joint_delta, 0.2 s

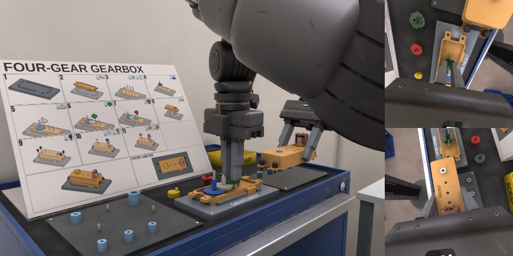R joints 97 16 -89 92 -62 26 63, 495 32 69, -22 53 -82, 92 39 0, 53. L joints 123 27 -119 121 -64 19 113, 453 199 52, 0 0 -100, -92 -38 0, 11. Torso joints 716. Camera -103 466 229, 94 -32 -15, -32 -95 0

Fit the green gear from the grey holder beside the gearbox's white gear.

R500500500500500500500491 L500499501499500500504507
